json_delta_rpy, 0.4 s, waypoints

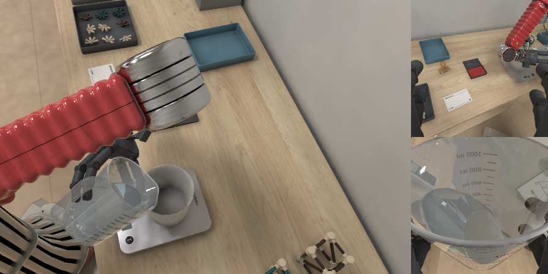R 188 -391 182, -89 -42 -17, -39 51 77, 115, tips 18 -69 147, 18 62 147, -18 58 147, -18 -60 147. L 436 39 420, 24 -87 -44, -94 -32 12, 126, tips 18 74 147, 18 -74 147, -18 -74 147, -18 74 147. Camera 36 -618 830, 49 17 -85, 45 -89 8

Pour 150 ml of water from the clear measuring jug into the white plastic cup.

{"right": {"position": {"x": 1.7, "y": 0.0, "z": 4.9}, "rotation": {"roll": 3.4, "pitch": 4.1, "yaw": 0.1}, "grip": 0.79, "thumb": {"thumb_x": 0.0, "thumb_y": 21.8, "thumb_z": 4.3}, "index": {"index_x": 0.0, "index_y": -44.6, "index_z": -2.1}, "middle": {"middle_x": 0.0, "middle_y": -42.3, "middle_z": -3.2}, "ring": {"ring_x": 0.0, "ring_y": 40.9, "ring_z": -1.8}}, "left": {"position": {"x": -0.1, "y": 0.5, "z": -0.1}}}
